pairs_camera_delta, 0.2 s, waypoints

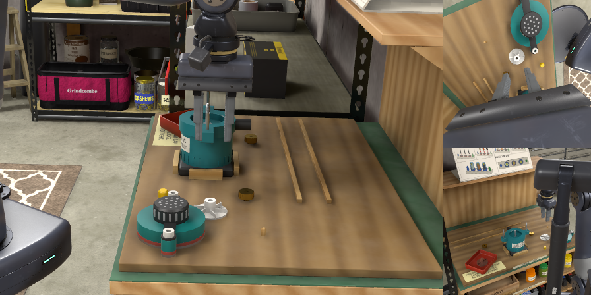R -13 -24 1124, -4 93 35, -100 -3 -2, 34. Camera 525, 3 -94 -35

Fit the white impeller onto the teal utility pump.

position x=-2 y=+67 z=+21 rotation rx=-0.5 ry=+0.0 rz=+0.1
